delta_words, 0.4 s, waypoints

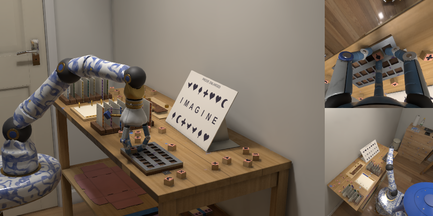R -104 644 1539, -5 100 -2, 51 4 86, 33, tips 0 -26 146, 22 12 146, -20 11 146. Base. Camera 679, 0 31 95, 100 0 0

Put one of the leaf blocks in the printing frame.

R up 4 tipaway 0 open 2t500500500i500500500m498502499 B500500500
